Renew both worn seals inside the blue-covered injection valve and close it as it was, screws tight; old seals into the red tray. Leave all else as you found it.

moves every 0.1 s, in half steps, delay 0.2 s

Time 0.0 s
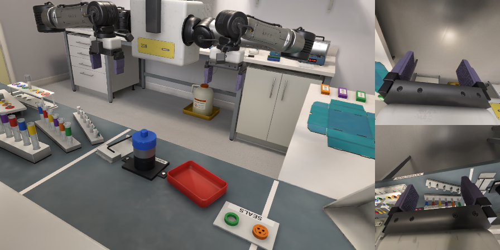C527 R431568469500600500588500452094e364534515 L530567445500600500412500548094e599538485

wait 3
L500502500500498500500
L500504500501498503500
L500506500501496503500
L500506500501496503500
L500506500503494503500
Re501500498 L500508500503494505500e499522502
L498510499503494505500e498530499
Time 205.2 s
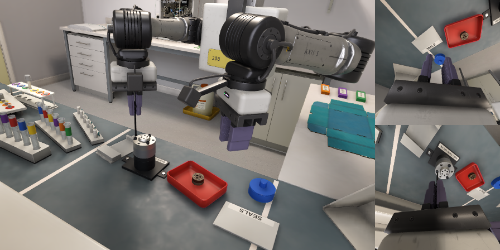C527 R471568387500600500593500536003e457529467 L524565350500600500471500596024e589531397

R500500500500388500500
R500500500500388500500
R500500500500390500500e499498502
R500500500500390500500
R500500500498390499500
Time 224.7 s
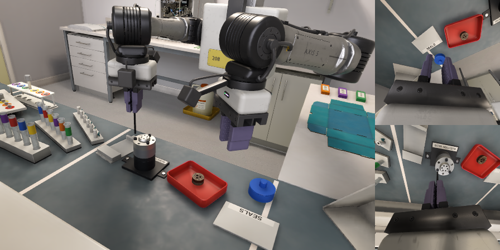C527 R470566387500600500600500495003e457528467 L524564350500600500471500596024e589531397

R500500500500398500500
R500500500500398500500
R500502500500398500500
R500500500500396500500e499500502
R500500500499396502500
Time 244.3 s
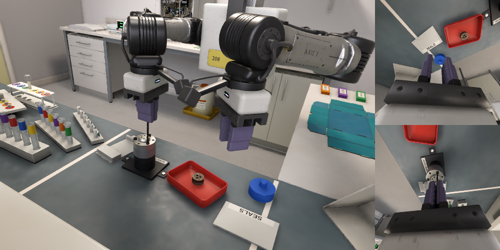C527 R479570383500600500445500417003e466530463 L524564350500600500471500596024e589531397

R500498500500526500500
R500494500500490500500
R500492500500482500500
R500492500500488500500
R500496500500474500500
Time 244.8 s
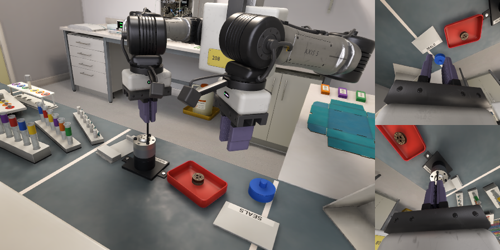C527 R479570383500600500414500449003e466530463 L524565350500600500471500596024e589530397

R500498500500450500500
R500500500500422500500
R500500500500402500500e502494501
R500500500500392500500
R500500500499392502500
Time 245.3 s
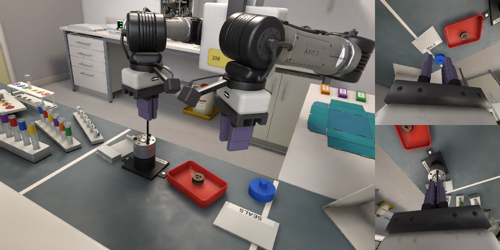C527 R479569383500600500439500421003e466530463 L524564350500600500471500596024e589530397

R500500500500392500500
R500500500500390500500
R500500500500390500500e499500502
R500500500500390500500
R500498500500390500500
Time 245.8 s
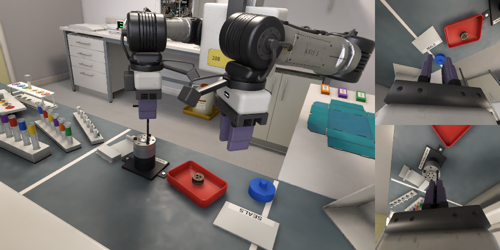C527 R479569383500600500532500405003e466530463 L524564350500600500471500596024e589531397

R500500500500390500500
R500500500500390500500e499498502
R500500500500390500500
R500500500500388500500
R500500500500388500500
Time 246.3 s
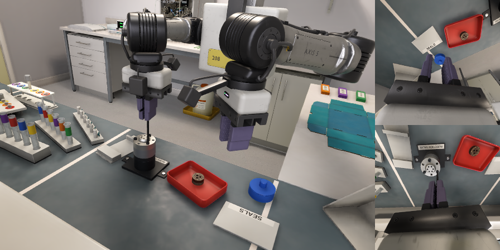C527 R479569383500600500597500475003e466530463 L524564350500600500471500596024e589530397

R500500500500390500500e502496501
R500500500500390500500
R500500500500390500500
R500500500500390500500
R500500500498390499500e496498499
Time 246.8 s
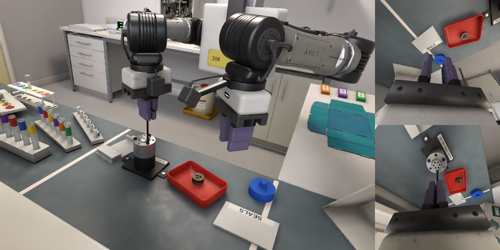C527 R479569383500600500573500568003e466530463 L524565350500600500471500596024e589531397

R500500500498390499500
R498500499500390500500
R500500500500388500500
R503500499500388500500e501496503
R500500500499392502500
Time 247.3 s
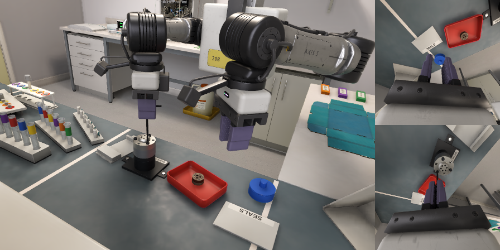C527 R479569383500600500482500598003e466531463 L523564350500600500471500596024e589531397

R500498500499410502500
R500500500500432500500
R500502500501462498500
R500504500
R500506500
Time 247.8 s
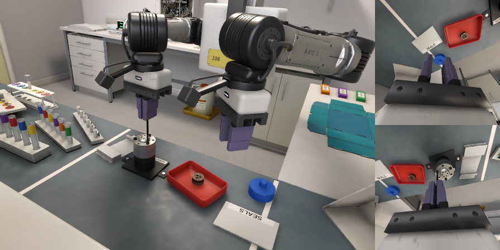C527 R479569383500600500414500551003e466530463 L523565350500600500471500596024e589531397

R500508500
R500508500
hold
hold
R500500500500522500500
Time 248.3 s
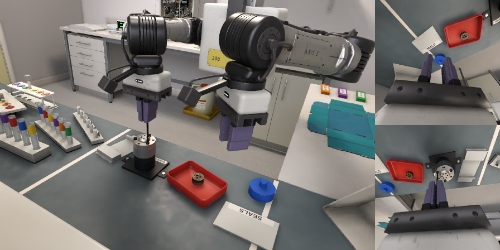C527 R479570383500600500411500546003e466531463 L523564350500600500471500596024e589531397

R500500500500550500500
R500500500500578500500e500496500
R500500500500596500500
R500500500500604500500
R500500500500606500500
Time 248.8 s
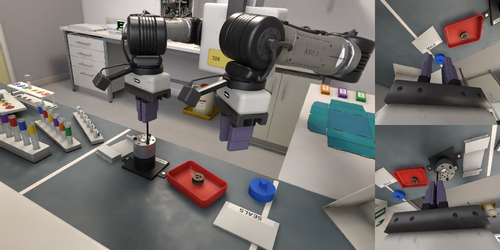C527 R479570383500600500430500572003e466531463 L524565350500600500471500596024e589531397

R500500500500606500500e501494498
R500502500500606500500
R500502500500606500500
R500504500500606500500
R500504500500606500500
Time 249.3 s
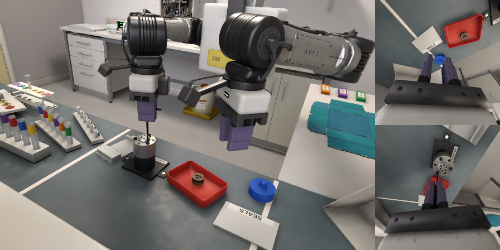C527 R479570383500600500518500598003e466531463 L523564350500600500471500596024e589531397

R500504500500606500500e500498500
R500504500500606500500
R500504500500606500500
R500504500500606500500
R500504500500606500500e499498502
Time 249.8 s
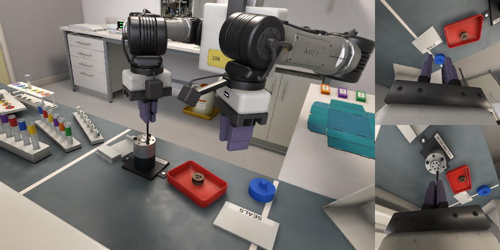C527 R479570383500600500591500541003e466531463 L523564350500600500471500596024e589531397

R500504500500608500500
R500504500500608500500
R500504500500606500500
R500504500500606500500e499496502
R500504500500608500500
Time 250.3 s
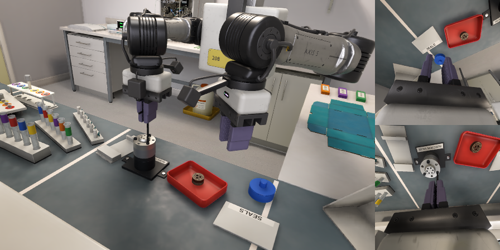C527 R479570383500600500586500449003e466531463 L523564350500600500471500596024e589531397

R500504500500604500500
R500504500500588500500
R500504500500568500500
R500504500500540500500
hold
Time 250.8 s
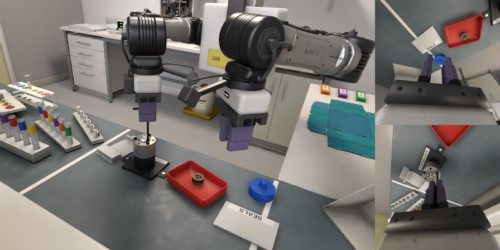C527 R479570383500600501513501401003e466531463 L523564350500600500471500596024e589531397

hold
hold
R500502500498486499500
R500498500498472499500
R500494500499478502500
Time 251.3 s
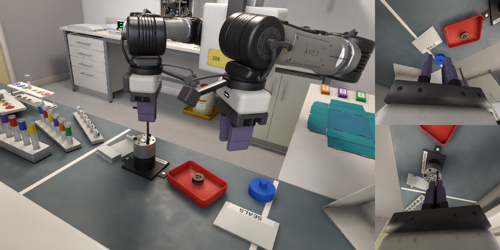C527 R479570383500600501496501400004e466531463 L523564350500600500471500596024e589531397

R502488501
R500482500500498500500
R500480500500496500500
R500488500500484500500
R500496500500468500500
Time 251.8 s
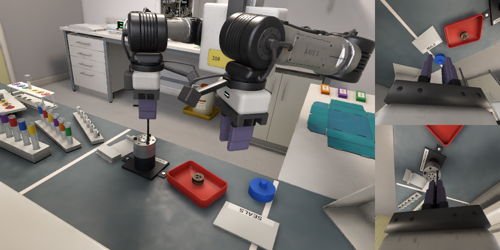C527 R479568383500600500509500400003e466530463 L524564350500600500471500596024e589531397

R500500500500450500500
R500500500500438500500e500494500
R500500500500442500500
R500498500500456500500
R502490501497474497500 L496500505499504504500
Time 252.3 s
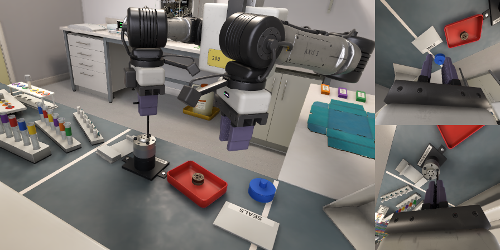C527 R479567383500600500542500409003e466529463 L523564350500600500471500596024e589530397

R504480501494486494500 L492496510498508508500
R508476502485488489500 L486494518496514513500
R511478506478486482500 L479492527496520520500
R514480509476484477500 L472492533496524524500
R516484509476482475500 L471490537498526527500
